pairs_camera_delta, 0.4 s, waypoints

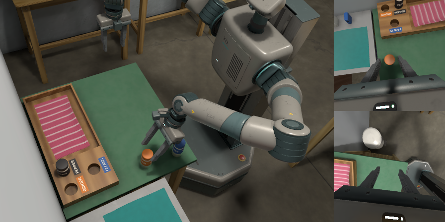R -229 -284 1443, -13 57 81, 87 -33 37, 70. L -63 145 1238, -48 65 58, -47 -76 45, 64. Camera 1212, 13 -57 -81

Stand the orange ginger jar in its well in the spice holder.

R: position x=+0 y=+0 z=+0 rotation rx=+0.0 ry=+0.0 rz=+0.0 | L: position x=-21 y=+37 z=+39 rotation rx=+0.1 ry=+0.1 rz=-0.1 grip=-6
